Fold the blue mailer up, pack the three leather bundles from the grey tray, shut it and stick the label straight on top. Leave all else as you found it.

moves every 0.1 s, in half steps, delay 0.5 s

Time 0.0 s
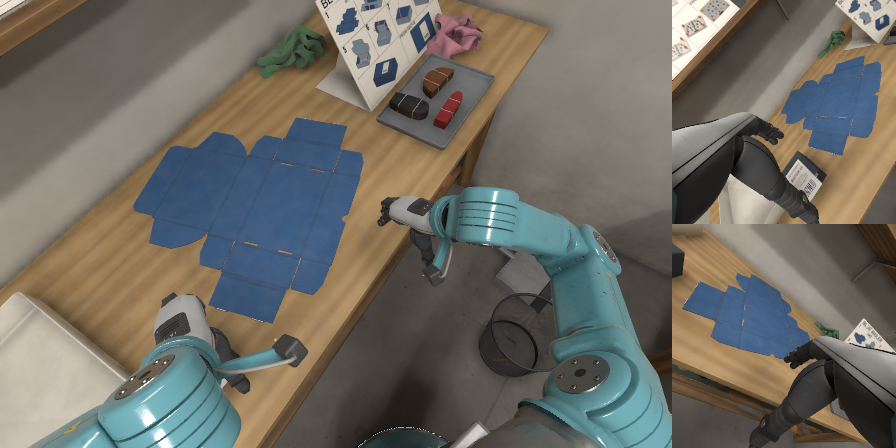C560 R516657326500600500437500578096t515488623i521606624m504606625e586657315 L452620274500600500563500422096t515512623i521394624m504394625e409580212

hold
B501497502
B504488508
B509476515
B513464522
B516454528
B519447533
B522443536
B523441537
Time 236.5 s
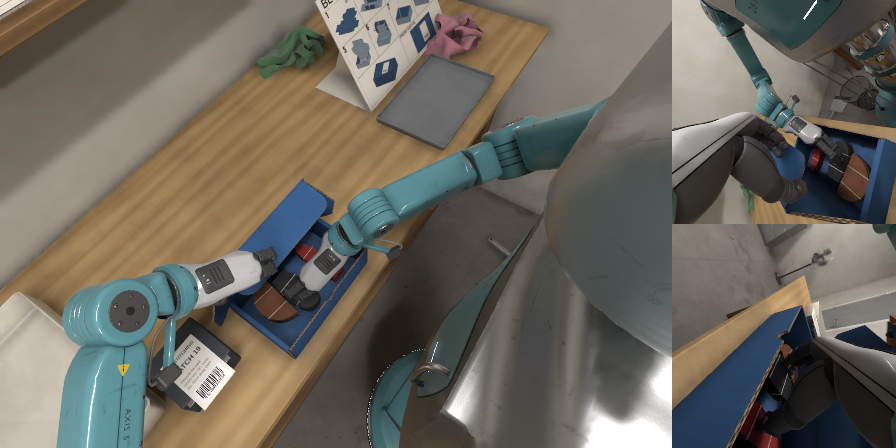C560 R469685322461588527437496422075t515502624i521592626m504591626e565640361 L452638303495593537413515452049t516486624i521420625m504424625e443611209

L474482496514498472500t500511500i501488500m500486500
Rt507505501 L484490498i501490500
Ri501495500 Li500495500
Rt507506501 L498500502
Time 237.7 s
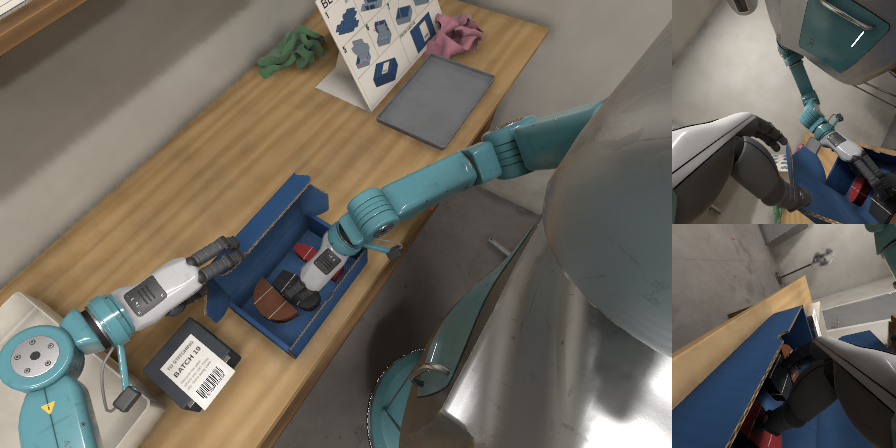C560 R470685322462588528437498422073t519504625i522591626m504592626e565639362 L443631303528578556430557457075t515498624i521408626m504408625e446616208

R568446546485508494500 L489506494507496491500
R573454557483508493500 L493508495510502489500
R567452566479512493500 L493508495512504490500
R558448571475514492500 L493508495511502492500
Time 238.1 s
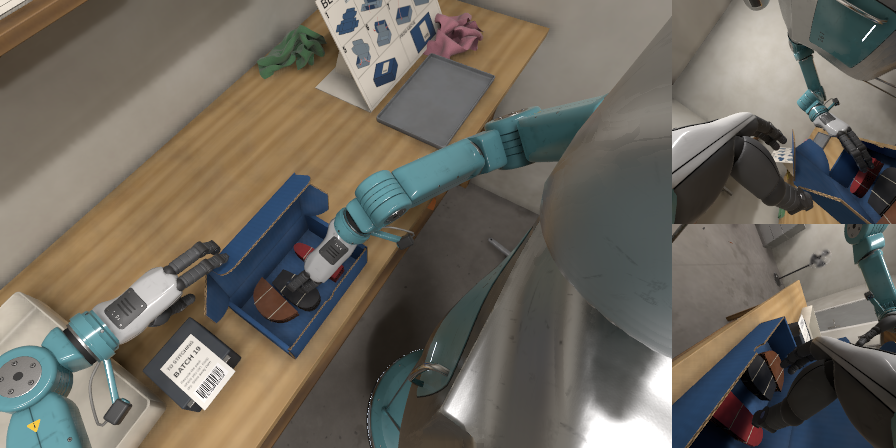C560 R476669322463589526436496423076t518502625i522592625m504593626e568636366 L437632301529575559438562452078t515500624i521407626m504407625e447617206

R548446576471514490500 L495508493511502492500
R531444577471516490500 L495508493511504492500
R504442573471516490500 L493508495512504490500
R478440566471516490500 L494508497512502490500
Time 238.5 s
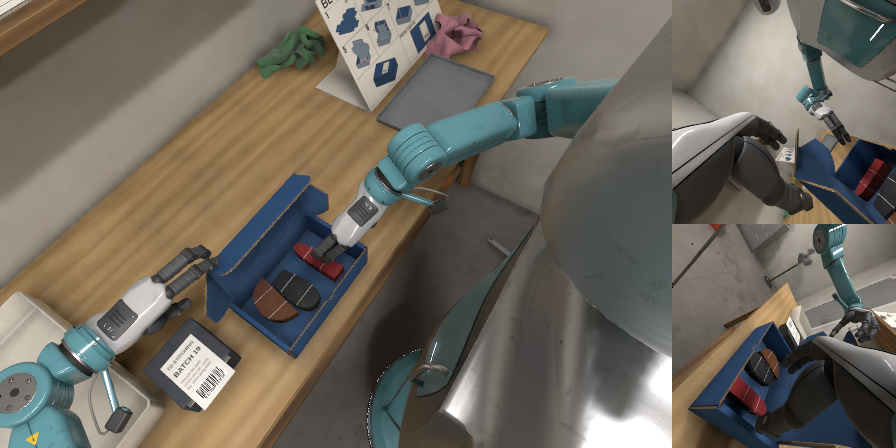C560 R491658333469593517430490429077t515501624i521593625m504593626e583627377 L435633299534569564443569456078t515500624i521407626m504407625e448619207

R457438562471514490500 L494508497511502492500
R445442561473514490500 L495508495511502492500
R442452554473514490500 L497506495512504490500
R440470536473514490500 L497508495512504490500
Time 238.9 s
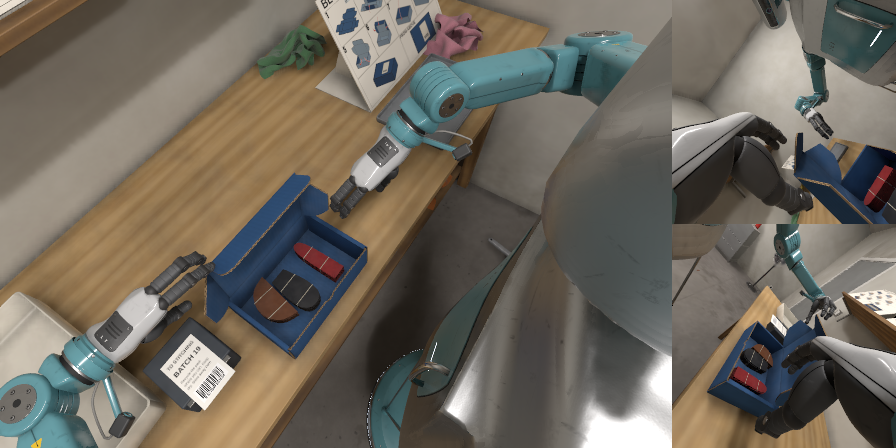C560 R498646348476597501422481440077t515501624i521593625m504593626e594613385 L434634298539561569447576463078t515500624i521407626m504407625e449622210

R435490501477514493500 L499506496511502492500
R431508472479512493500 L499508496511502492500
R426518455481512493500 L499508496512504490500
R434530456484508498500 L498506498512504490500
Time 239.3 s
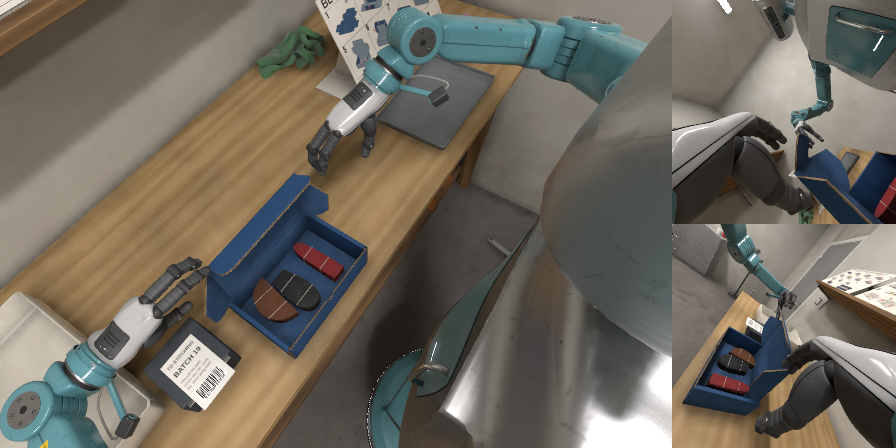C560 R487634360483597483415477453077t515501624i521593625m504593626e584611387 L433636298545552573452583471078t515500624i521407626m504407625e450624213

R454550467491500509500 L500506498511502492500
R479556481496494514500 L502506498509502493500
R493534491499496510500
R498510498
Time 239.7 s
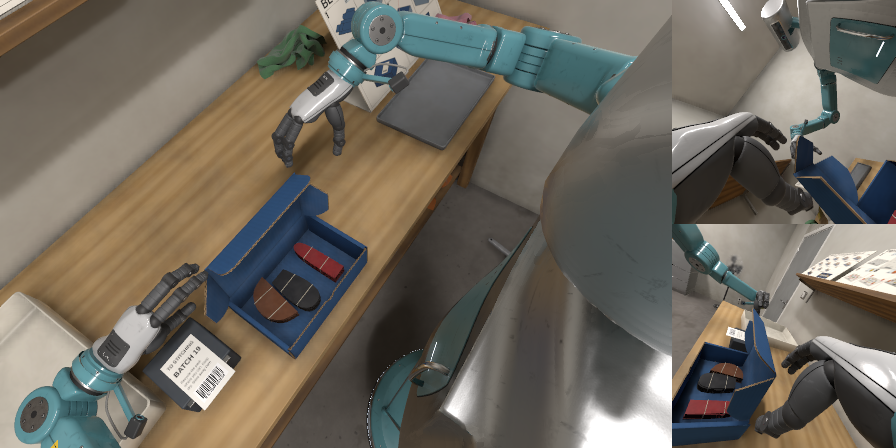C560 R473634356487594468410475465077t515501624i521593625m504593626e569615384 L433637297549542576457588479078t515500624i521407626m504407625e451625217

hold
hold
R499502494500500502500 L508502499495488493500
R498502486499500504500 L518504501490476488500
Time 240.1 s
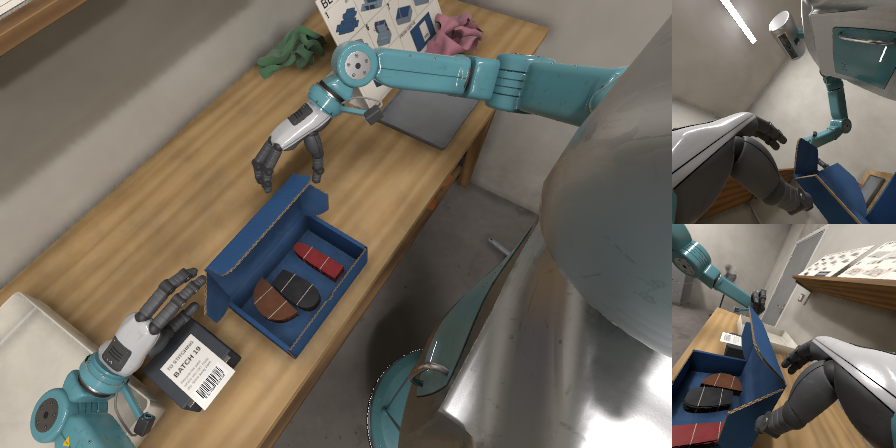C560 R467643351482591463412468465077t515501624i521593625m504593626e565621379 L433637297553534578461591486078t515500624i521407626m504407625e452626220

R497500481 L526504500488472484500
R494500483502496502500 L527500506488476484500
R494502489504492503500 L522502515491494491500
R493502491503490505500 L511502520496514501500
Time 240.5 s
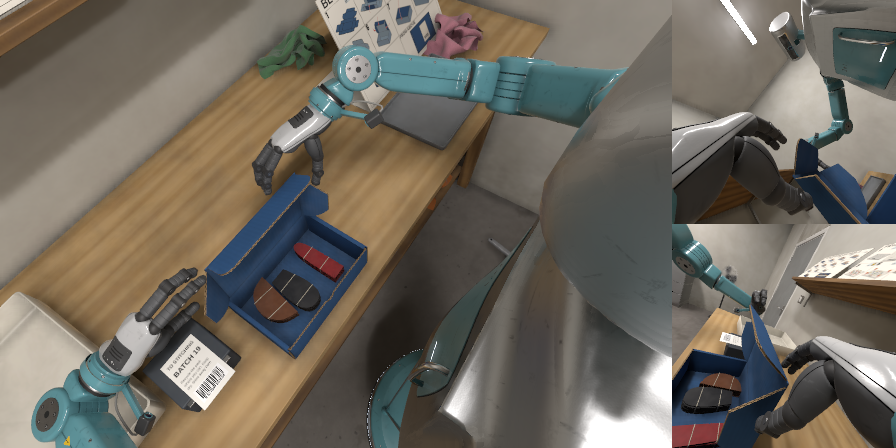C560 R466644350481591463412468465077t515501624i521593625m504593626e566622379 L434637297551535579463592483078t515500624i521407626m504407625e453628218

R493502491503490505500 L505500523499526508500
R491502491503490505500 L503500525499530510500
R491500491503490505500 L508502527499534508500t500499500
R491502491503492505500 L514504530497532504500
